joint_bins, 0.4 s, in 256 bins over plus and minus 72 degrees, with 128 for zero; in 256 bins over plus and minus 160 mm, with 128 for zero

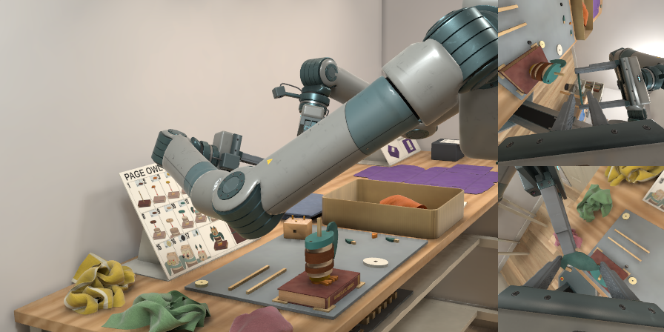R joints 56 27 -57 114 74 -91 -137, 527 -11 284, -2 42 -91, 52 -77 -37, 94. L joints 49 23 -45 76 118 -97 25, 544 34 302, -56 -76 -33, 3 -42 91, 30. Torso joints 883. Base. Camera -331 1461 680, 55 -81 -20, -83 -55 -3

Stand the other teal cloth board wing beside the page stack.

128 128 128 128 128 128 128 167 126 127 128 130 127 130 129 59 128 128 128 128
